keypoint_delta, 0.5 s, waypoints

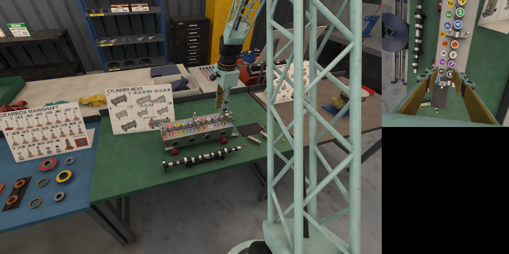R 170 581 782, 0 100 1, -28 -1 96, 48. Base. Head -16 43. Camera 1621, 0 68 73, 100 0 0

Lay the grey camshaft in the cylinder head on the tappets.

R434537389500500497500502497 B500500500
